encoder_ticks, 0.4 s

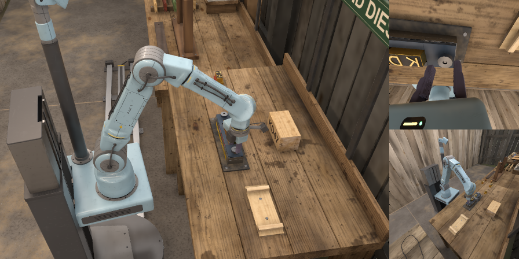R joints 10 19 -7 105 -15 65 133, 501 -126 84, 0 0 -100, 18 -98 0, 36. Torso joints 398. Base. Camera 82 -1012 1084, 21 70 -68, 96 -28 0
2165,2269,1967,3248,1880,2786,3565,36,398,0,0,2048

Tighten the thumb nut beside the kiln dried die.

2152,2168,1957,3245,1822,2918,3531,72,398,0,0,2048
